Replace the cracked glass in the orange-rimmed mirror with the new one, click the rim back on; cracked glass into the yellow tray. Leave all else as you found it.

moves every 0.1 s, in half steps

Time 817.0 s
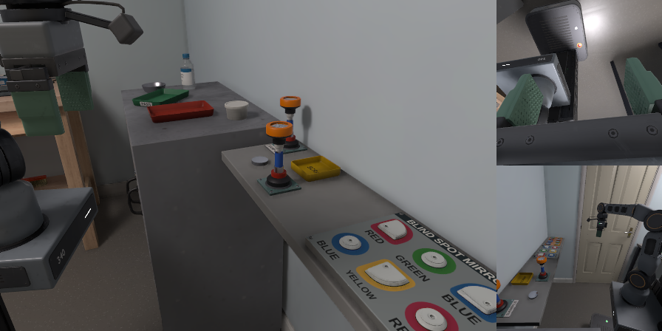C524 R441530354501600500509500400094e372488402

hold
B505500498
B516500494
B531500488
B545499482
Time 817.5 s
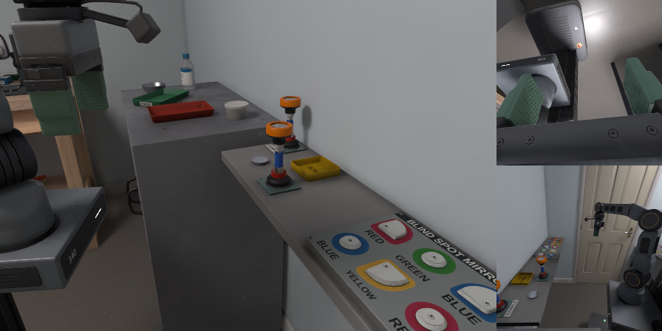C524 R446529353501600500508500400094e379488402

B554499479
B557499479
B554499481
B548499482
B537499486
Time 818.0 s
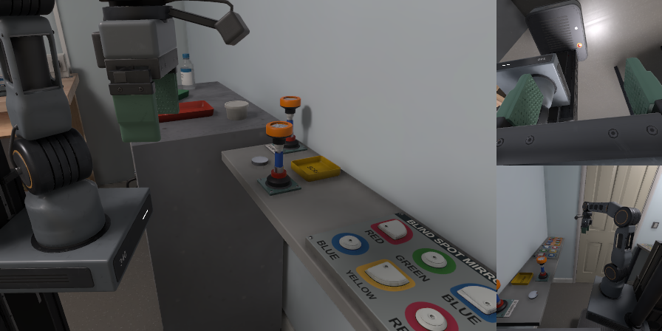C524 R473530347500600500500500400094e407488402

B523500492
hold
hold
hold
hold
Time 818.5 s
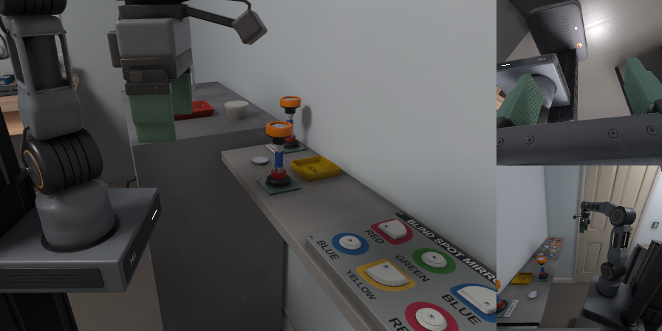C524 R475529347501600500499500400094e412488401

R511502524500496500500
R516502550500494500500
R526502577500490500500
R533504594500486500500
R535504602500486500500
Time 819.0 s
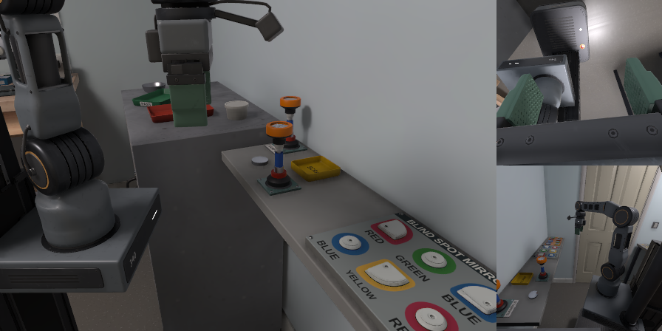C524 R482530364500600499508499400094e409488405

R534504604500486500500
R534506604501486502500
R536506603503486501500
R536506603502486499500
R536504603502486499500
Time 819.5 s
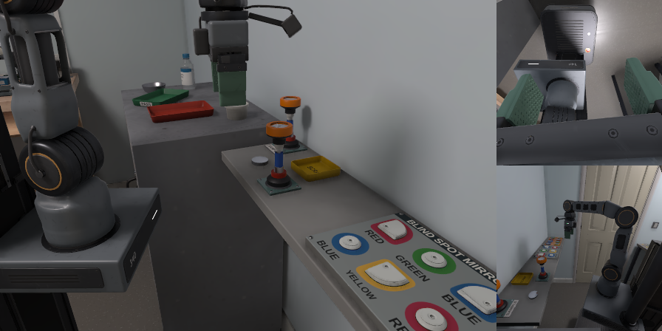C524 R491532391500600499520499402094e408488407

R534504604500486500500
R536506603501486502500
R536506603503486501500
R533506598502486499500
R528506580502488499500
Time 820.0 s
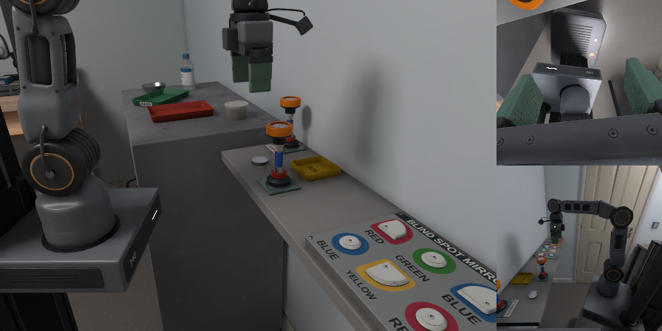C524 R499533418500600499533499405094e416488408

R520504557500492500500
R511502528
R503500510
hold
hold
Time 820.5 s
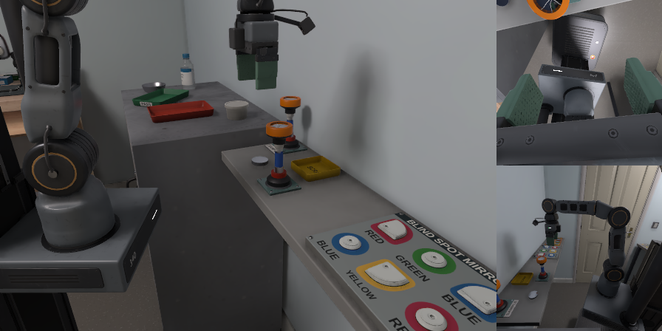C524 R501533424500600499535499406094e419489409

R517518514502498499487
R531536528
R547556545
R552564554500498500500
R546556548
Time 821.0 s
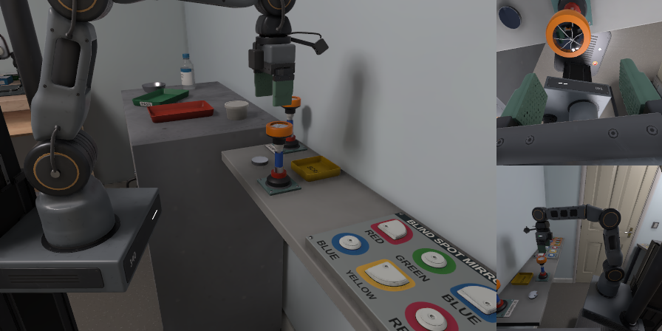C524 R511545434500600500536500407081e429491413

R534540534
R516520516
R505506504
R500500500
hold
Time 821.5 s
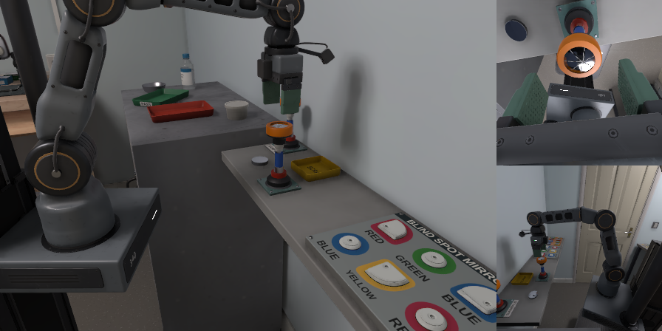C524 R515549437500600500536500407081e434493415

R500504500500498500493
R499518498
R497534499
R496538497
R497536499
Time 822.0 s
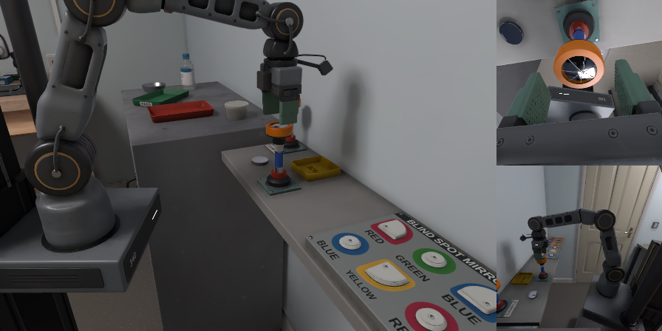C524 R514556437500600500537500407074e434493415

R497532499
R497528499500500500478
R500516500
R500508500
hold
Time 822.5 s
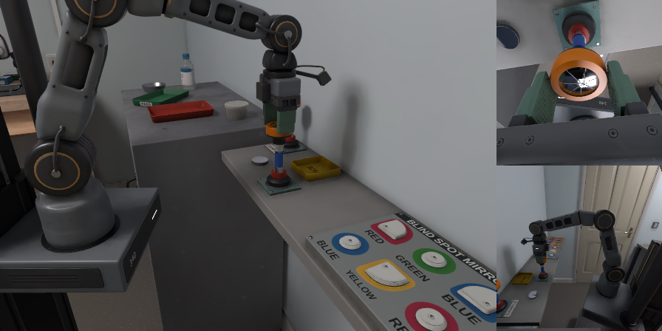C524 R514561436500600500537500407059e435494415

hold
R500504500501500502492
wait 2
R500502500500500500490
hold
R500500500
R500496500
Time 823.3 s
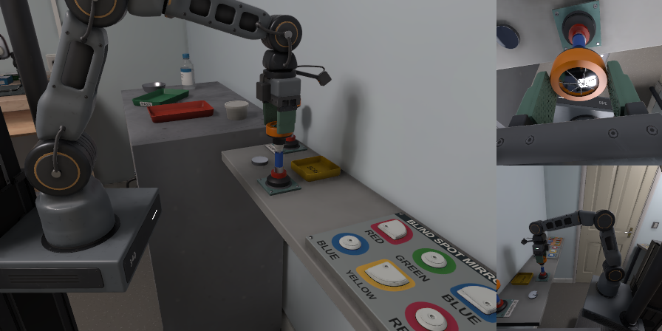C524 R514561436500600500537500407059e435494415

R500490500
R500480500
R500476500
R502476499
R500484500
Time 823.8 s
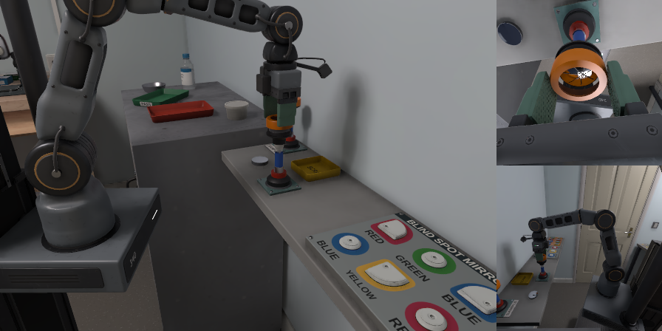C524 R514556436500600500537500407059e434493415

hold
hold
hold
R505492488
R512484473
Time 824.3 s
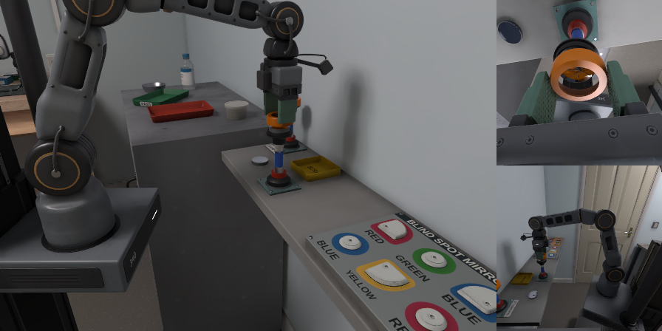C524 R515554435500600500537500407059e434493414

R522486445
R530496422
R534510413
R532524421
R521552447
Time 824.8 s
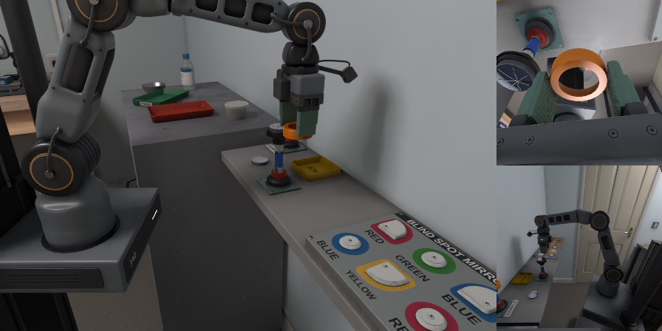C524 R523556416500600501537501407059e439495410

R509580475
R502598492
R499602498
R497602499
R498596501
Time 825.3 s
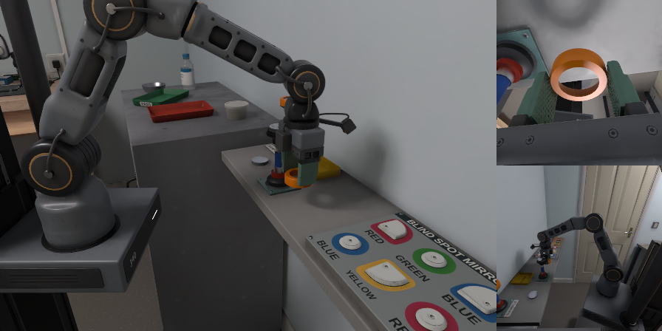C524 R523583414500600500537500407059e446499409

R500576500
R500552500
R498536501
R498526501500500500510
R500514500500500500509
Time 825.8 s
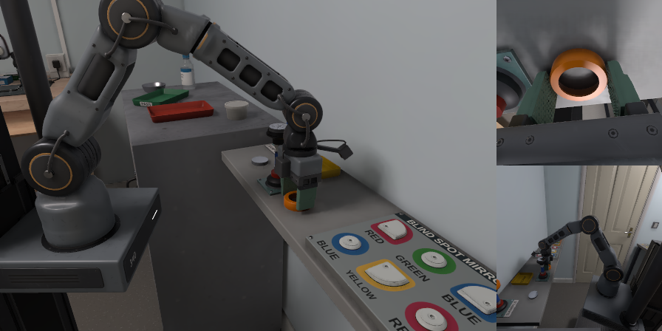C524 R523594414500600500537500407061e451502410

hold
hold
hold
hold
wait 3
R500476500
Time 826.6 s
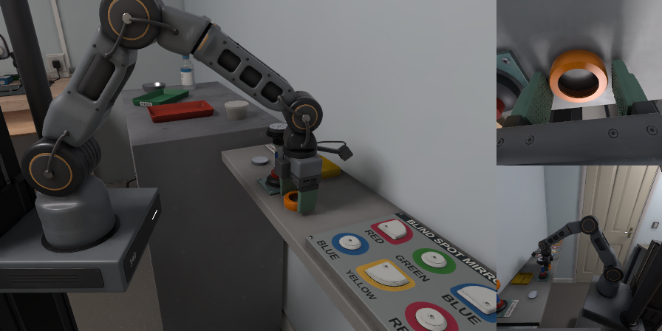C524 R523595414500600500537500407068e451502409

R500450500500500500492
R500422500
R500406500
R502398499
R500398500
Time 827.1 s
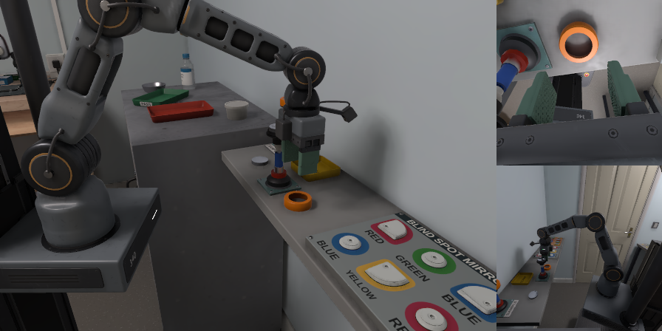C524 R523571414500600500537500407060e444498409

R500400504
R497408511
R487438534
R479468562
R472494582
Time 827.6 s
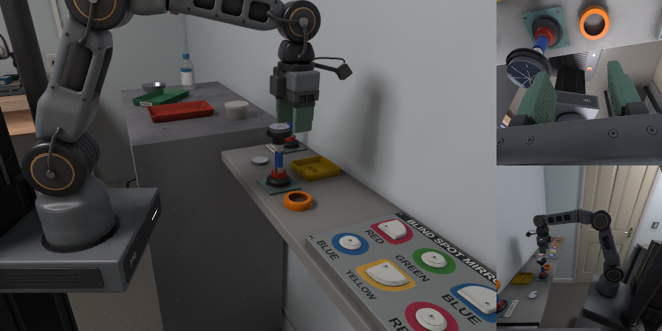C524 R520554423500600500537500407060e438495411

R467506586
R473512572
R483514548
R492520523
R497524506500500500483
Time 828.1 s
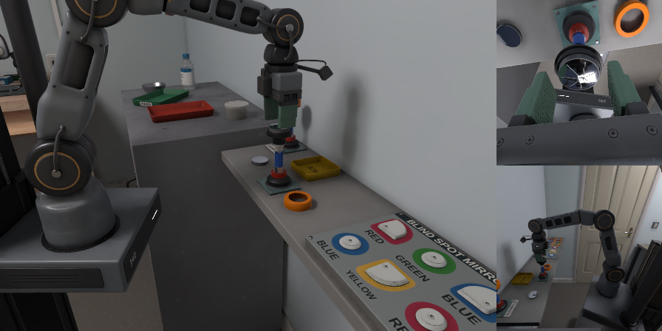C524 R514558437500600500537500407060e435494415

R498520501
R500510500
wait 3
R500502500500500500497
hold
hold
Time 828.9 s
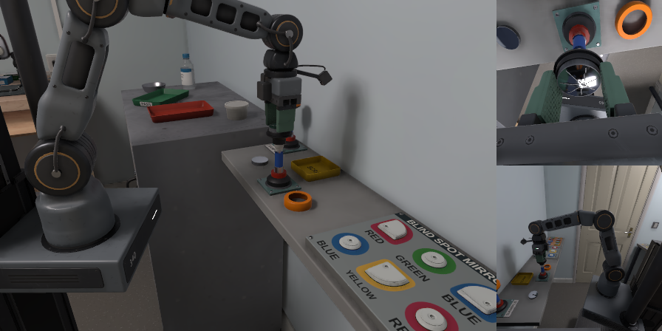C524 R514560437500600500537500407046e435494415

R500490500500500500496
R503476501
R510462506500502500500
R518462513
R540484528500502500500
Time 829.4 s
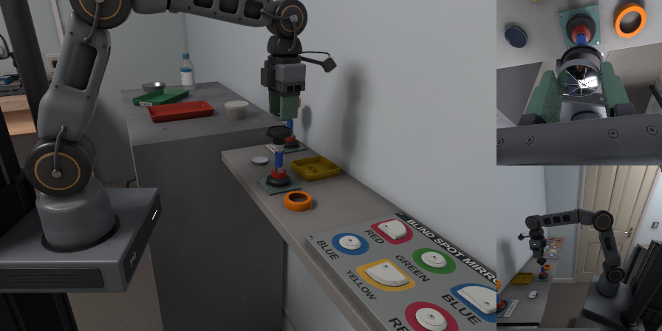C524 R517553439500600500536500407046e436494416

R559512541500504500500
R571534550
R572544552502504499500
R567558548
R558574539501504497500
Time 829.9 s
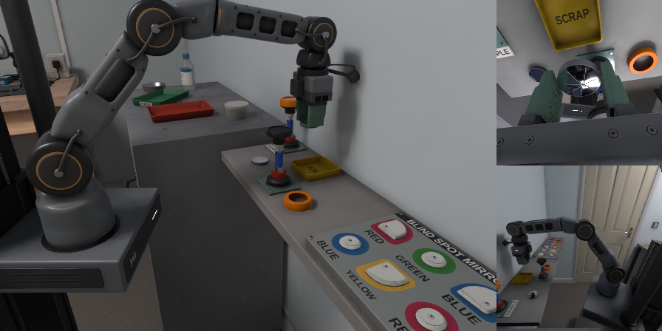C524 R535564451499600500533500406046e455507423

R540586528
R524588519500504500500
R512574509
R504554503
R500528500
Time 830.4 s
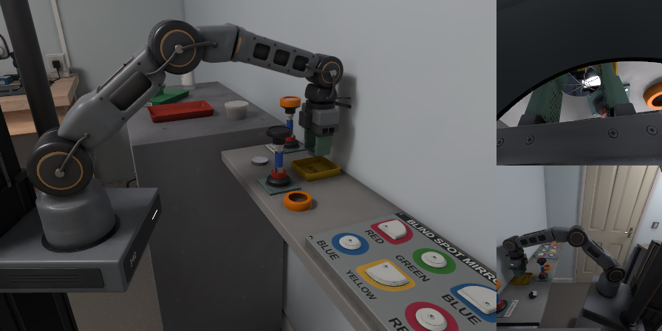C524 R540583455499600500531500405046e463516427

hold
hold
hold
R501522497500502500500
R501542497500504500500
R502546499500504500500
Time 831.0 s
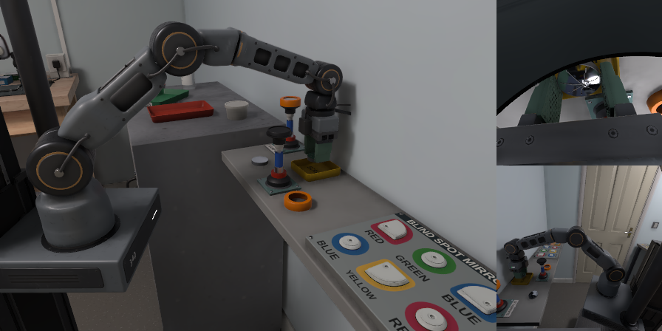C524 R540588455500600500530500405046e464517427

R502532499
R499528498
R499526498500500500510
R500516500500500500506
hold
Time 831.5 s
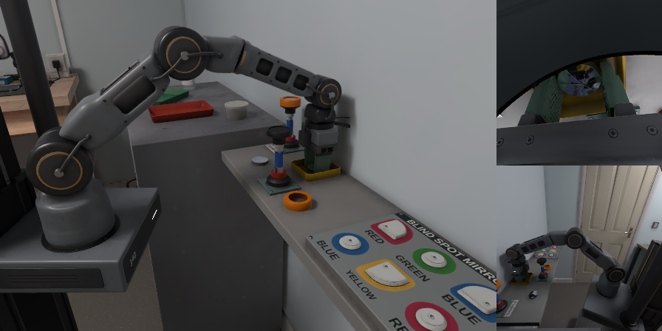C524 R540594455500600500529500404047e465519428

hold
hold
hold
hold
R500482500
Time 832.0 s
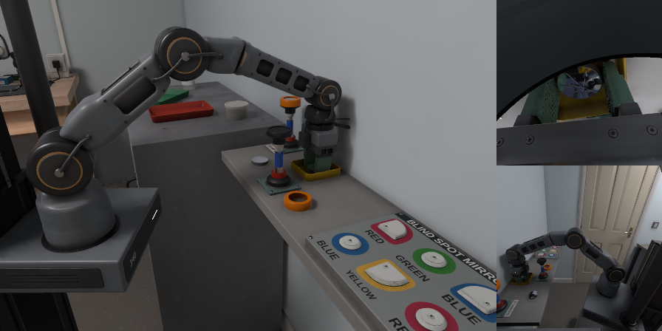C524 R540595455500600500529500404052e465519428

R498464501
R491464505
R481478511500498500506
R455490522500496500500
R429498532500496500500
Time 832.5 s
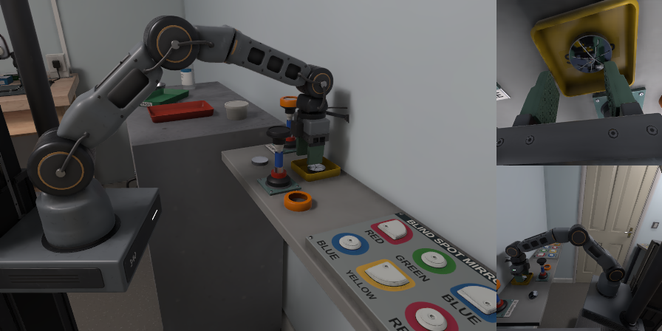C524 R536588457500600500530500405053e461514428

R413500541500494500500
R407502542500494500500
R407502542500494500500
R410502540500494500500
R428502535
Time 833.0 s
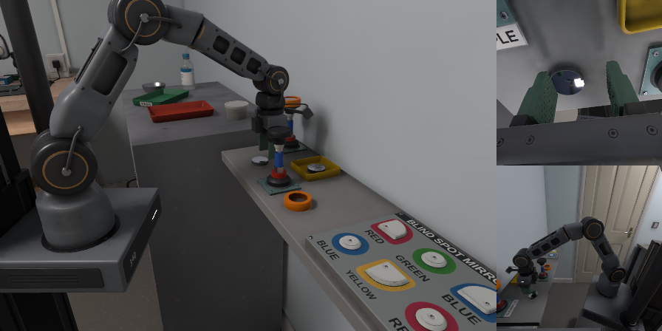C524 R509589469501600500536500407058e446503430

R449502523501496502500
R474500512
hold
hold
hold
